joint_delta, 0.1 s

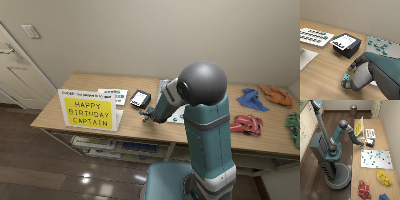R joints -31 27 137 -20 49, 432 266 48, -9 47 -88, 98 -11 -16, 20, tips 15 22 124, 16 72 125, 6 44 74. Torso joints 620. Base. Camera 16 182 747, 63 7 -77, 12 -99 0

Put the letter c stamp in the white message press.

R498530510429476501t500500500i500500500m500500500 B500500500
